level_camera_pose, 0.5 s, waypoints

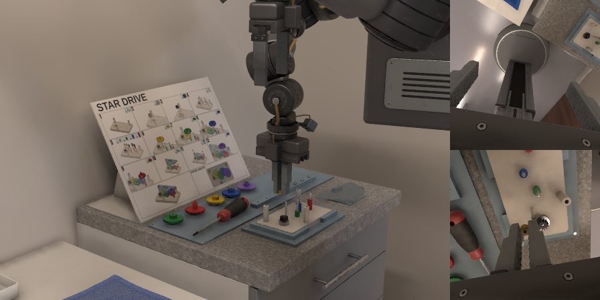R 124 506 1395, 0 100 0, 78 0 -62, 10. L 80 199 1130, 0 100 0, 37 0 93, 110. Camera 593, 0 29 96, 100 0 0
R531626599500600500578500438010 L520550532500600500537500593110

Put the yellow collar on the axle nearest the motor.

R531627597500600500578500438000 L520550533
